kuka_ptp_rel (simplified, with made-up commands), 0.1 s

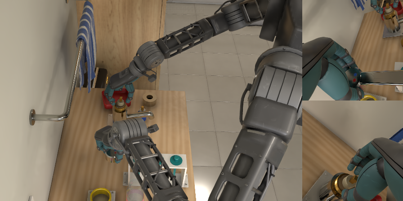R joints 43 30 -72 87 31 -47 33, 550 -57 129, 0 0 -100, 86 51 0, 38, tips 15 20 124, 24 74 126, 6 73 125, -10 40 66. L joints -1 57 -26 123 39 -54 16, 430 236 207, 0 0 -100, -88 47 0, 36, tips 15 -20 124, 23 -70 125, 7 -70 125, -10 -43 56. Torso joints 702. Base. Camera 60 919 1155, 26 -68 -68, -91 -40 5

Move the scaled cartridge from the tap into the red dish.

R: PTP_REL {A1 -0.05, A2 0.01, A3 -0.01, A4 -0.04, A5 -0.04, A6 0.07, A7 0.01}
R: GRIP(38.5)
L: GRIP(20.5)
